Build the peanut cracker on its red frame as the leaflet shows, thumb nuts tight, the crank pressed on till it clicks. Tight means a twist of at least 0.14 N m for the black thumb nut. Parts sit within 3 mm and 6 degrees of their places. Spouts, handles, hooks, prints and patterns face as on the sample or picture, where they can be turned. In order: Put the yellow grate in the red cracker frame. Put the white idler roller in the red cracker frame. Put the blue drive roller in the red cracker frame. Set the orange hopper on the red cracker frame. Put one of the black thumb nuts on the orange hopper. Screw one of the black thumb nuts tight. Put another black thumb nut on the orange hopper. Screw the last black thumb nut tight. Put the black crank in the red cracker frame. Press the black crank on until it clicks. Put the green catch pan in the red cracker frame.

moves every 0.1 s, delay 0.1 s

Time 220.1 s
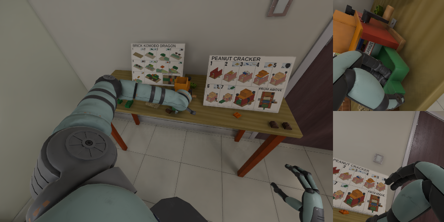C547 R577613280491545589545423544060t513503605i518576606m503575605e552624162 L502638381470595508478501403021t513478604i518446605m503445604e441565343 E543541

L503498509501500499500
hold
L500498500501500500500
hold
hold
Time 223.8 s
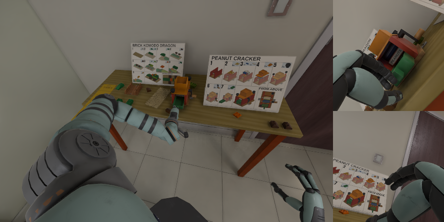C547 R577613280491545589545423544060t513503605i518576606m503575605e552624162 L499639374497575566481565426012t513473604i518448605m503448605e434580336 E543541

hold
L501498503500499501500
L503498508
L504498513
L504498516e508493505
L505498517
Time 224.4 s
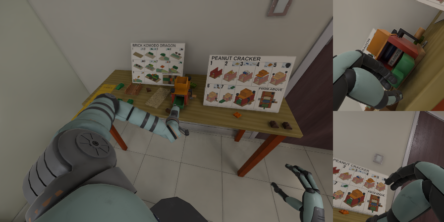C547 R577613280491545589545423544060t513503605i518576606m503575605e552624162 L500639378495575566481565426012t513473604i518448605m503448605e435580337 E543541

L505497518
L504498514
L502498509
L502498506
L502498505
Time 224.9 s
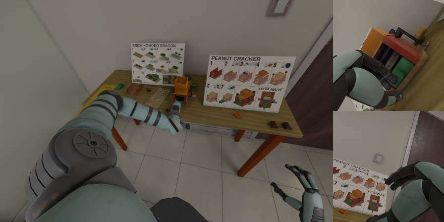C547 R577613280491545589545423544060t513503605i518576606m503575605e552624162 L502639387495575566481564426012t513473604i518448605m503448605e439578338 E543541

hold
hold
hold
L500498501
L501498502
Li501497501
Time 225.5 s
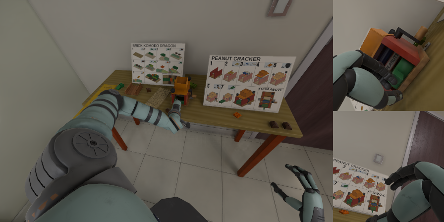C547 R577613280491545589545423544060t513503605i518576606m503575605e553624162 L503639389495575566481565426011t513473604i517451605m503448605e439577339 E543541

L500499501i501495501
Li501494501
Li501493502
L500499499i501492502
L499498495
L498496490499500500500i500492502
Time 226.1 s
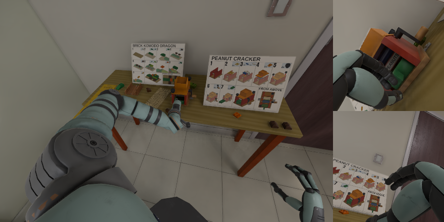C547 R577613280491545589545423544060t513503605i518576606m503575605e553624162 L503639389495575566481565426011t513473604i518450605m503448605e439578339 E543541

L496492483497499500500i500494502
L495487478496498501500t500504500i499498500m500497500e492493500
L496483482492496502500t500509500i500495499m500491500e495487503
L500480489487494502500t500514500i500490499m500486500
L501478493485494502500t500517500i500486499m500483500
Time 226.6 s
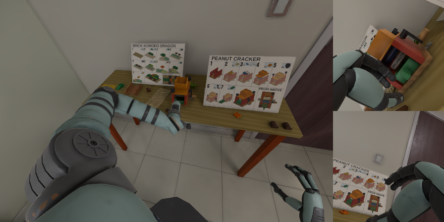C547 R577613280491545589545423544060t513503605i518576606m503575605e553624162 L501632380491583555484554417028t513480604i518439606m503440605e436573339 E543541

L501477494484494503500t500517500i500485500m500484500
L501478493484494503500m500490500
L501478493485494502500t500506500
L501479494486494502500
L501481494487495502500
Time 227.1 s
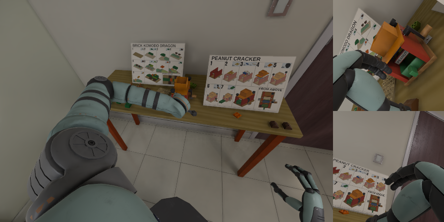C547 R577613280491545589545423544060t513503605i518576606m503575605e552624162 L501623376483594531491530405060t513497605i518424606m503425605e435565341 E543541

L501486495491496502500
L501491497495498501500
L500495498497499500500
hold
hold
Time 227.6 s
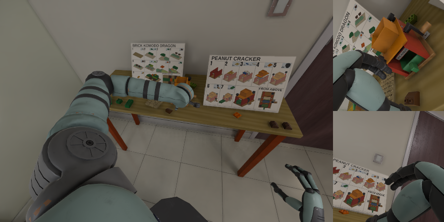C547 R577613280491545589545423544060t513503605i518576606m503575605e552624162 L501618374480596517496517402060t513497605i518424606m503425605e436561342 E543541

hold
hold
hold
hold
hold
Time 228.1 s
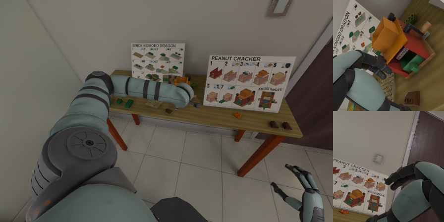C547 R577613280491545589545423544060t513503605i518576606m503575605e552624162 L501618374480596518496517402060t513497605i518424606m503425605e436561342 E543541

hold
hold
hold
hold
hold
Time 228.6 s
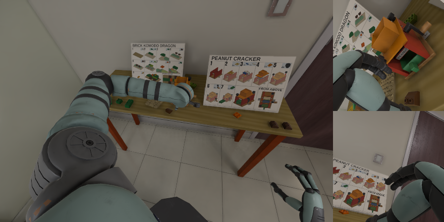C547 R577613280491545589545423544060t513503605i518576606m503575605e552624162 L501618374480596518496517402060t513497605i518424606m503425605e436561342 E543541

done
